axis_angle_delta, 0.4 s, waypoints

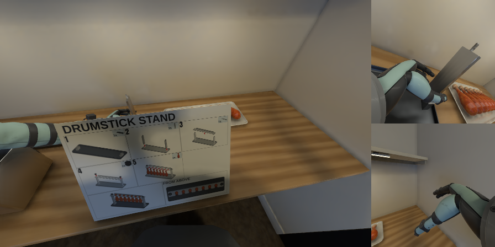R 310 -483 1242, 71 31 -63, 60 -73 33, 81, tips 13 -10 103, 18 89 104, 3 90 105. L 580 244 951, 19 -96 -19, -97 -21 10, 35, tips 13 -7 105, 13 -72 106, 5 -36 62. Base. Head 0 38. Camera 156 -1 1346, 69 0 -73, 0 -100 0

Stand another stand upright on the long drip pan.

right position: 0.0 0.0 0.0; rotation: -0.33 -0.94 0.05 0.1; thumb: 0.0 0.0 0.0
left position: -0.5 1.5 1.0; gripper: 3.5; thumb: 0.0 0.0 0.0; index: 0.0 0.0 0.0; middle: 0.0 0.0 0.0
